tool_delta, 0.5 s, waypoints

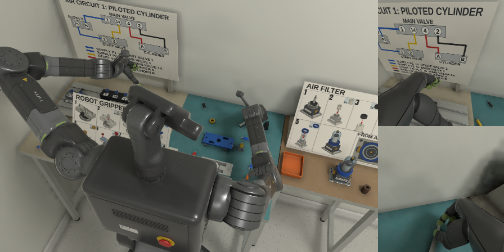R 288 1123 982, -23 91 34, 83 0 56, 1, tips 15 34 124, 16 56 125, 6 44 71, -10 40 63, -21 39 57. L -212 888 996, 57 81 13, 22 0 -98, 96, tips 15 12 123, 21 -106 124, 4 -106 125, -13 -107 122, -28 -104 102. Base. Camera 1159, 0 77 64, 100 0 0

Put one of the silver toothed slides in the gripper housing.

R509500480500500500499t501512496i502489495m500500495r500501494l500501496 L500500500 B500500500
